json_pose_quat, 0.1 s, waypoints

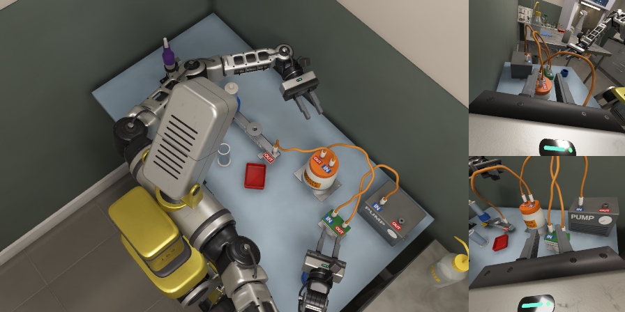R 326 -321 965, 84 47 -25, 49 -87 0, 32. L 537 -20 1058, -26 -95 -17, -96 27 1, 32. Base. Camera -136 -416 2343, 28 31 -91, 75 -66 0
{"right": {"position": [0.326, -0.321, 0.965], "rotation": [0.155, -0.764, -0.200, -0.593], "gripper": 0.032}, "left": {"position": [0.537, -0.020, 1.058], "rotation": [0.513, 0.465, -0.609, 0.388], "gripper": 0.032}, "base": [0.000, 0.000, 0.000]}

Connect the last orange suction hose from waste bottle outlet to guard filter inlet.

{"done": true}
